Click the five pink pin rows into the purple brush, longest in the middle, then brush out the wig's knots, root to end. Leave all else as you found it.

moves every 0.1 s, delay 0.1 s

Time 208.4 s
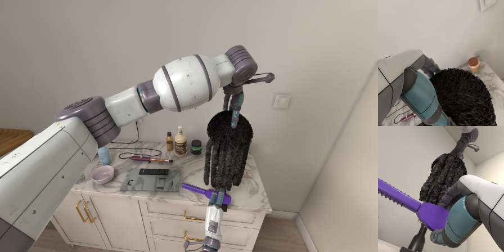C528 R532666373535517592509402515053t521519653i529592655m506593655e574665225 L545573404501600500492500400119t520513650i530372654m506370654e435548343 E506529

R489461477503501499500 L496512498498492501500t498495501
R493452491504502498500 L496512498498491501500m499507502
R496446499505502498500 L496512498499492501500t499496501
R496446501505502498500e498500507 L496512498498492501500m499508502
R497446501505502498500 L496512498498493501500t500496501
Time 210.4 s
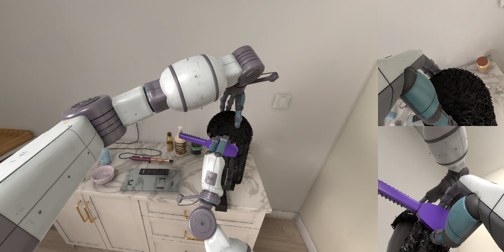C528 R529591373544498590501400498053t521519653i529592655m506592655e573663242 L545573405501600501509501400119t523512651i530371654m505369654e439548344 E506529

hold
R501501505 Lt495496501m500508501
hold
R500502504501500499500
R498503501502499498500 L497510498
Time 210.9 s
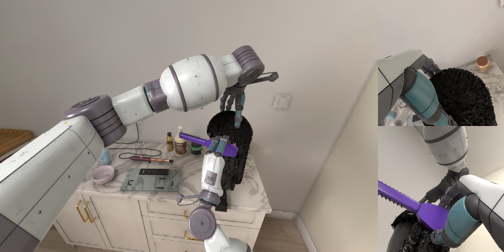C528 R529591373544498590501400498053t520519653i529592655m506592655e573663242 L545573405501600500509500400119t522512651i530371653m506370654e439548344 E506529

R497507500503499497500
R497513500505499496500 L497510497t495495500
R497518501507500496500
R499519501508500496500
R499518502508500496500 Lt495495501i498517504
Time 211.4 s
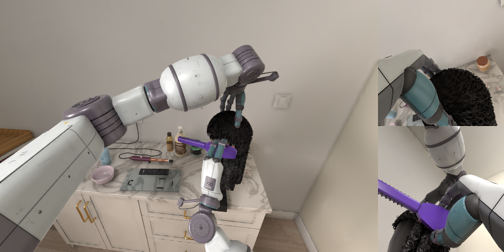C528 R528595372543489590496401490053t520519653i529592655m506593655e577661242 L545573404501600500509500400119t522512651i530371653m506370654e439548344 E506529

R499516503508499496500 Lt495496501i498517504
R499514504508500496500
R500513504507500496500
R501515505507500496500 Lt495495501
R502518507508500496500 Lm500508502
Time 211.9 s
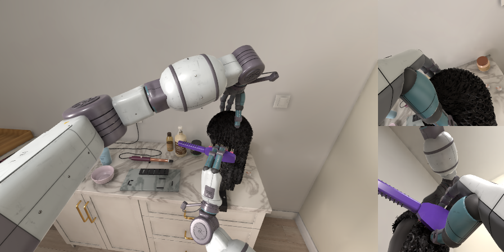C528 R528601373542473587488404476053t520519653i529592655m506593655e583659246 L545573404501600500509500400119t522512651i530371654m506370654e439548344 E506529

R503521511507500496500e507493514
R504524513505500497500e504494513
R505527514e500497509 Lt495496500
R506533515497500501500e496501503 L497510498
R505533513493500503500
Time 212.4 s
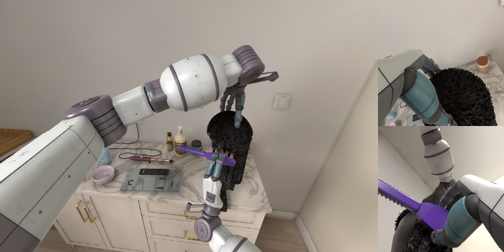C528 R530611377540460583483408464053t520519653i529592655m506593655e585656252 L545573405501600500510500400119t522512652i530371654m506369655e439548344 E506529

R504531511489500506500
R503534508486500507500 Li497517504
R501542504484499508500e490509481 Lm499508501
R500549501484499508500e489509480 Lt494496500
R498553499485500508500e487509481 Li496516503
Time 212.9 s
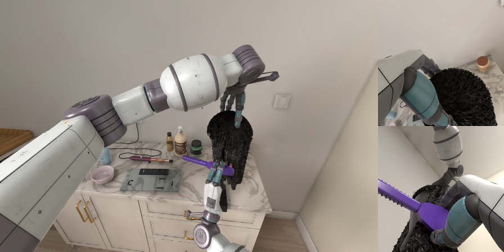C528 R533629381542480588491402481053t520519653i529592655m506593655e581659246 L545573404501600500509500400119t522512651i530371654m506370655e439547344 E506529

R497555499486500507500
R498555499486500507500
R496553494486500507500
R491548485485500507500e487507475
R486533473487500506500e491507470 Lt495495501m501508501
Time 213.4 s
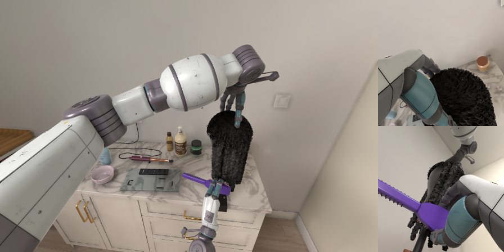C528 R532658380543508590505400506053t520519653i529592655m506593655e573664237 L545573404501600500509500400119t521512651i529372654m505370655e439547344 E506529

R481506463e495506468 L497510497499498501500
R480481464499500500500 L497510497498496501500t495494501i498516503
R486460478503501498500 L497509497498495501500m500507500
R493448492505502498500e499500499 L496509497499494501500
R496443499505502498500e499499506 L496509497499494500500t497495501
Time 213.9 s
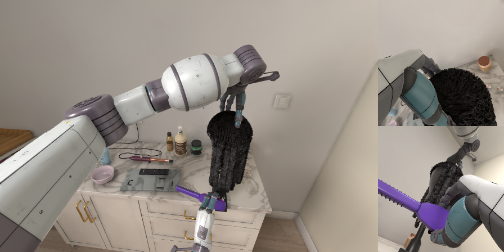C528 R524659366543519589509402516053t520519653i529592655m506593655e570666224 L545573404501600500513500401119t520513651i530372653m506370654e440547344 E506529

R497442501505502498500e498499509 L496509497498495500500t498495501i496516504m499507501
R496443501505502497500e496500510 L496509497499496501500
R496443501505502497500e495500512 L497509496499497501500t498495501
R497443501505502498500e495499513 L497510497m499506502
R497443501505502498500e494499515 Lt498496501
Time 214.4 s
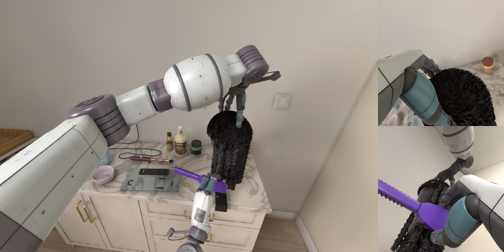C528 R522629366547510588505401508053t520519653i529592655m506593655e568666227 L545573404501600501519500402119t521512651i531371654m506370654e442547344 E506529

R496444501504502497500e495498518
R496444501504502497500e506494529 Li496516503
R497442502505502498500e508492534
R501453508504501498500
R508473518e506493525
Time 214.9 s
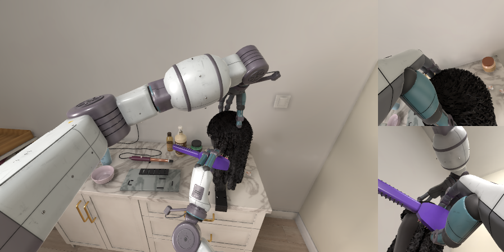C528 R521599367550502587501400501053t520519653i529592655m506593655e568664240 L545573405501600501519500402119t522513651i530372654m506371655e442547344 E506529

R512489523502500499500e517490526
R512498520e521489523 Lm500505501
R508501513e516492515
Lt497495500e499501500
R501501504
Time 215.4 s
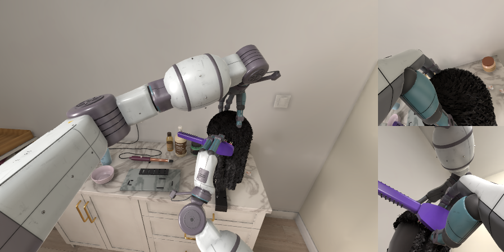C528 R526591375551499586500400498053t520519653i529592655m506593655e574659251 L545573405501600501519500402119t522513651i530372654m506370655e442547344 E506529

hold
Lt496496501
Lt496495501i496517504m500506501
hold
hold
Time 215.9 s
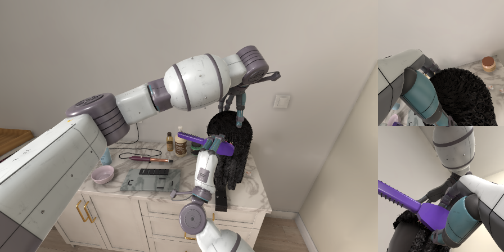C528 R526591375551499586500400499053t520519653i529592655m506593655e575659251 L545573405501600501519501402119t522512651i530371653m506369654e442546344 E506529

R499502503502500499500
R498504500504500498500 L497509498t496495501
R498509500505500497500
R498515500506500497500
R498518500507500496500
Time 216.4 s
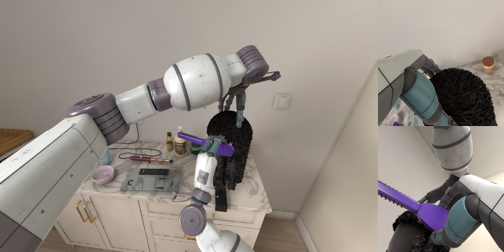C528 R526593374551494586498400494053t520519653i529592655m506593655e576659251 L545573404501600501519501402119t522513651i530371654m506370654e441546344 E506529

R499519501507500496500
R500517502507501496500 Lt496495501
R501515503507500496500
R501513503507500495500 L498509498498499501500t495495501
R501513503507500495500 Lt495495500
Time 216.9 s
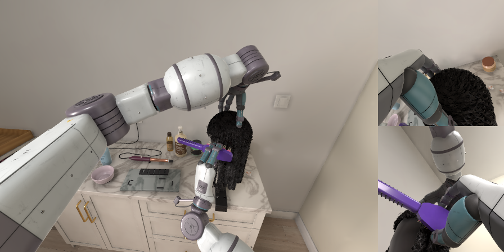C528 R526600374550479584490402481053t520519653i530592655m506593655e580657252 L545573404501600501519501402119t522513651i530371654m506370654e442546344 E506529

R501514504507500496500e508494510
R503517507507500496500 L497509497
R505521510506500496500
R506524512505500497500 L497509498
R506526512
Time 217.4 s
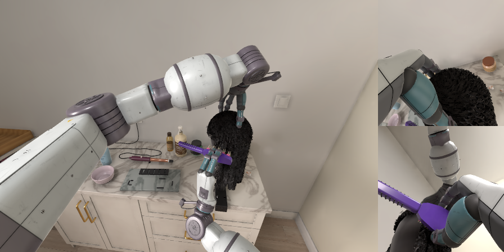C528 R527605376548465581483406470053t520519653i530592655m506593655e584654257 L545573404501600501520501402119t522512651i530371654m506369654e442546344 E506529

R506529512498500501500
R506531512493500504500e494503497
R506531511490500506500
R504535509487500508500 Lt496496501
R503542506485500509500 Lm500506501
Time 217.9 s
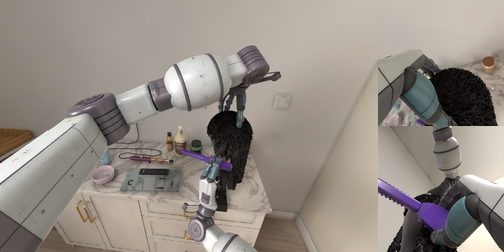C528 R529618380548466581483406470053t520519653i529592655m506593655e582655257 L545573404501600501520501402119t522512651i530371654m506369654e442546344 E506529

R500547502485500509500e486511482
R498552499486500509500e486510483 Lm500506501
R498554498487500508500e485509484
R498554498487500508500e484509484
R496552495486500508500e485509482
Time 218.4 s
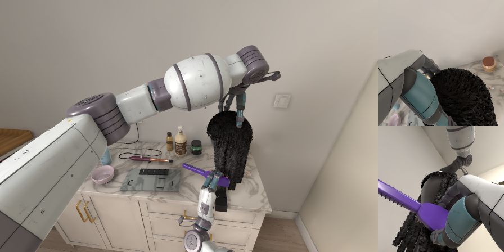C528 R531646382551496586499400496053t520519653i529592655m506593655e575660248 L545573404501600501520501402119t522513651i530371654m506370654e442546344 E506529

R493549489486500509500e485509480
R485535477489500507500 L497509497498502501500
R478517465492500504500 L497509497498505501500
R474499458498501499500 L497509497498510500500t496495500
R475486459504501495500e498504480 L497509497498515500500
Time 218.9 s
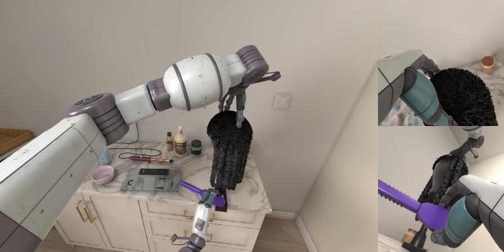C528 R525667373550520584511402516053t520519653i529592655m506593655e568665236 L545573404500600501516501401119t524513651i529371654m505370654e441546344 E506529

R481481469508502490500e504501494 L498509498498518501500m502505500
R489482480510502486500e508498503 L498509498498519501500m502505501
R494484486512503484500 L498509499498520500500
R496484488512503483500 L498509499498521500500i499517504
R495485488511502483500 L498509499498521500500
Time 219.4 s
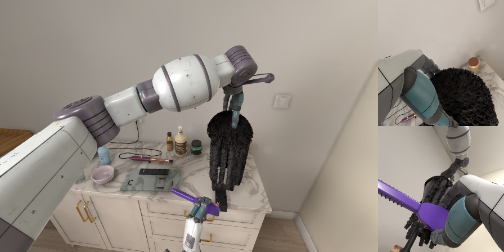C528 R517658359554500584494400504053t520519653i529592655m506593655e569665232 L545573404500600501487501401119t524513651i528371654m505370654e434548344 E506529

R496484490511502483500 L498509499498520501500m503504501
R497484490512502484500 L498509499498520501500e487506498
R497484490512502484500 L498509500498520501500i499516504
R496483489511502484500 L498509500498520501500
R496483490511503483500e520493512 L498509500498520501500
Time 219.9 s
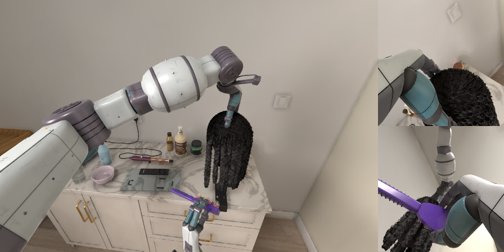C528 R515650353553471580468406487053t520519653i529592655m506593655e576663236 L545573404500600501457501410119t523513650i529371654m505370655e427551343 E506529

R497484490511503483500 L498509500498521501500
R498484490512502484500 L498509501498521501500t496495501i500516504
R497483490512502484500 L498509501498520501500i500516503m502503500
R497483490511502484500 L498509501498520501500
R498483490511502483500 L498509501498520502500m502502500
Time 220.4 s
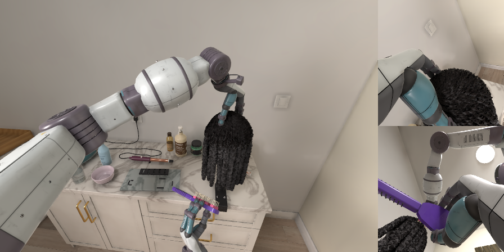C528 R512639345542440568440426471053t520519653i529592655m506593655e586659241 L545573404501600501426502432119t521514650i530373654m506371655e425554343 E506529

R499483490511502483500 L498509501498520502500e504504500
R498483491511502484500 L498509501498519502500e505503501
R498483491511502484500 L498509501498518502500m501501501e506504501
R498483490511502483500 L498509501499515502500t498494501e507505501
R499482490512502483500 L499509501499511502500e506503500
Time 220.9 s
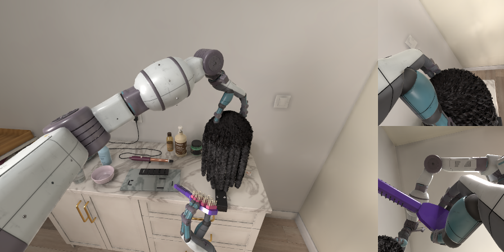C528 R510629339524419553420452463053t520519653i529592655m506593655e598654244 L545573404501600501408501460119t521514650i530373654m507371654e427556343 E506529

R499481491512502484500 Lm501501500
R498482491511503484500e529479509
R498482491511503484500e531478508 Lm501500500
R499481491511502484500
R499481490511502483500
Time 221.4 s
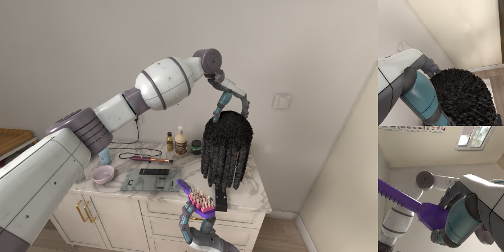C528 R508619333500406535409485461053t520519653i529592655m506593655e613644248 L545573404501600501405501468119t521514650i530373654m507371654e428556343 E506529

R499480490511502483500 Lm500499500
R499480491511502483500
R499480491511502484500 L499509502499501502500
R499481491510502485500
R499483492509502486500
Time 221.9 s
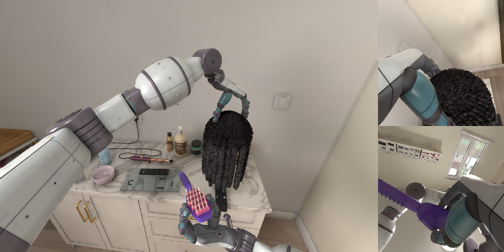C528 R506609326473405518408519465053t520519653i529592655m506593655e628632249 L545573404501600500405501469119t521514650i529373654m506370654e428556343 E506529

R499486494508501488500
R499490496506501492500
R500495499503500496500 Lt499494501m500500501
R500498500501500498500
R500500502 Lm499500500
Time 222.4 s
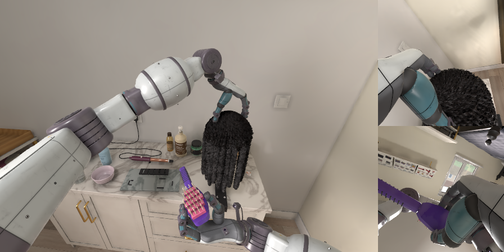C528 R504603322457410508413539470053t520519653i529592655m506593655e636622250 L545573404501600500405501469119t521514650i529373654m506370655e428556343 E506529

Li500515504
hold
hold
R500500501 Lm500501500
R499500501
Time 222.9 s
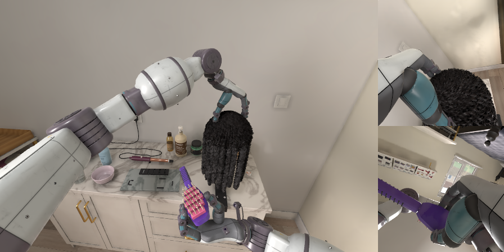C528 R504603322456410507413540470053t520519653i529592655m506593655e637622251 L545573404501600500405501469119t521514650i530373654m505369655e428556343 E506529

Li500515503
R499500502
hold
hold
hold
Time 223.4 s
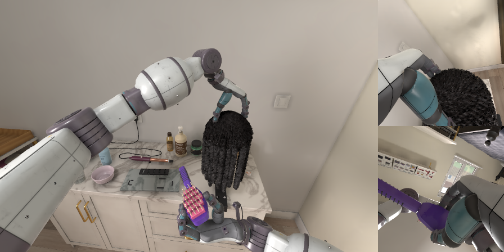C528 R504602322456410507413540470053t520519653i529592655m506593655e636622251 L545573404501600500405501469119t521514650i530373654m506370654e428556343 E506529

hold
Li501515503m501500500
hold
hold
hold
hold
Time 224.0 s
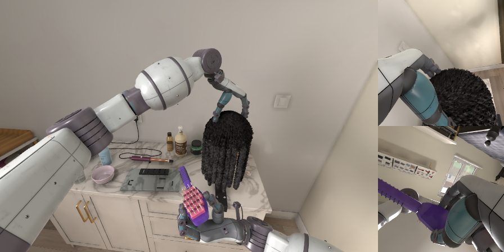C528 R504602322456410507413540470053t520519653i529592655m506593655e636622251 L545573404501600500405501469119t521514650i530373654m506369654e428556343 E506529

Li500515503
Lm499501500
Li499515503
hold
Lt499494501
hold
hold
hold
hold
Rt504553483m500478493
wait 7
Lm500501500
hold
hold
hold
L499499501
L499487501m501500501
L498469500
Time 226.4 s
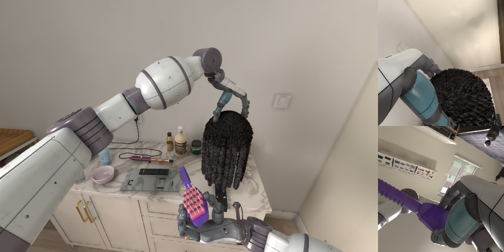C528 R504603322456410507413540470053t520519653i529592655m505593655e636622250 L545573404500600500405500469119t521513650i530373654m506370654e428556343 E506529

L494456495502500501500t500490504i500506502m500502500
L483457482506500500500t501493503i500493499m499506500
L470470471509500499500t501496501i500491498m499509499e457491492
R499501499 L460482465512500498500t501503500i500492498m500510500e442499487
L456489462512500498500t500504499m500510500
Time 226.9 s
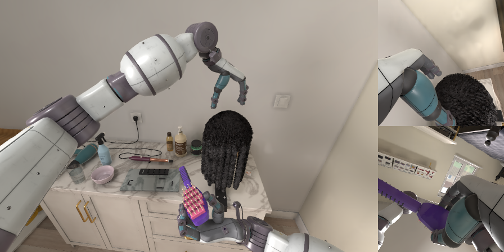C528 R504602322456410507413540470053t520519653i529592655m505593655e636622250 L536554396500600510405503469104t521502654i530378655m505378654e421548342 E506529

L456498461510500497500m500511500
L457503462508500496500t500501500m500511500
L457510463504501494500t500501500m500511500
L457516465500502492500m500510500
L457526469495502490500m500511500e444529463
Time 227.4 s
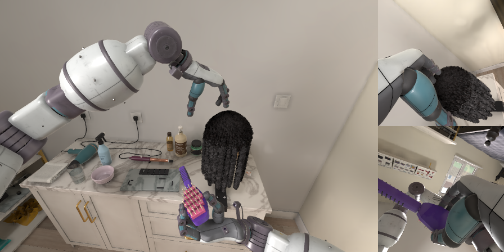C528 R504602322456410507413540470053t520519653i529592655m505593655e636622250 L514554377508596526406516471101t521507653i530375655m506395655e390554331 E506529

L459532472491503489500m500511500
L461536475488504488500m500502500
L464539476486504487500t500480502i500513502m500503499
L466542478485504487500t500499500i500501500m500502500
L470544479486504488500t500500499i500501499m500505500
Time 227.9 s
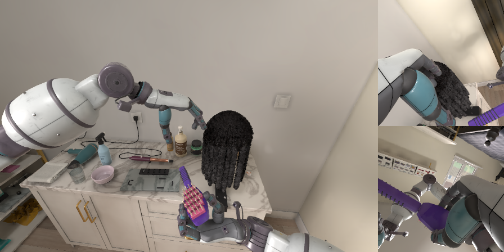C528 R504602322456410507413540470053t520519653i529592655m505593655e637622250 L495570363529595509409531472083t521497655i530382656m506405654e363570310 E506529

L482547483489503491500t500502498i500501498e477523465
L495546488493502494500t500494499i500507499e488519477
L505538494496501497500t500491500i500509500m500501500e497516489
L508526498t500490500i500510500e501511497
Re501498503 L506513499t500489500i500510500
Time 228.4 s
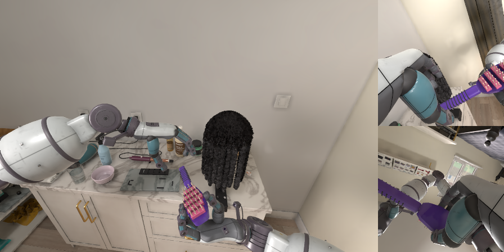C528 R504602322456410507413540470053t520519653i529592655m505593655e637622250 L490590356541591495412538471077t521495653i530387654m506409654e353582294 E506529

Lt500489500i500510500
Lt500489500i500510500
Lt500489500i500511500
Lt500498500i500503500m500501500
Lt501481496i500513498m500507498
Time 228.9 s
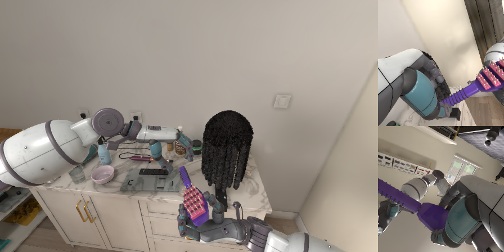C528 R504602322456410507413540470053t520519653i529592655m505593655e637621251 L491593355541591494412537470049t522477653i530405655m506410654e353583294 E506529

Lt500501500i500501500m500500501
Lt500501501i500502501m500498501
L501503500i500499501
L502507499498501499500
L503512499497503498500
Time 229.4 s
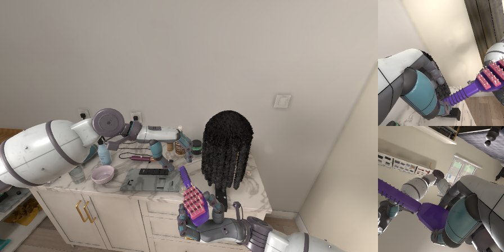C528 R504602322456410507413540470053t520519653i529592655m505593655e637621251 L491593355541591494412537470044t522475653i530409655m506410655e353583294 E506529

Rt503553483m502478493 L503513499497503498500
L503514499497502499500t500499500i500501500m500501500
L503513498498502499500
L504512498
L505511498
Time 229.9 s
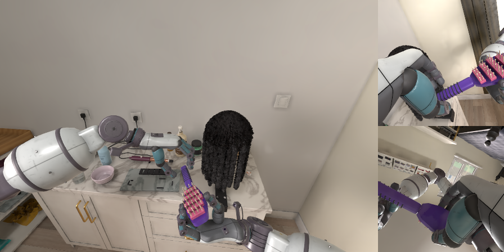C528 R504602322456410508413540470053t518519653i530592655m507593655e637621251 L493600354543590488412539473043t522474654i530411655m506411655e355587294 E506529

L505511499
L505510499
L504508499
Rt506553483
hold
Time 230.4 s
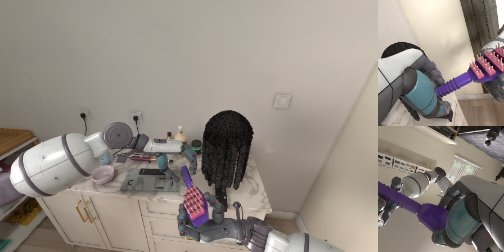C528 R504602322456410508413540470053t518519653i530592655m507593655e637621251 L495605353543590488412539473042t522474654i530411655m506411655e356590294 E506529

Lt500498500i500501500m500502500
Lt500494500i500505500m500505500
Lm500506500
Rt507553483 Lt500494500i500505500m500506500
Lt500495500i500505500m500506500
Lt500495500i500505500m500506500
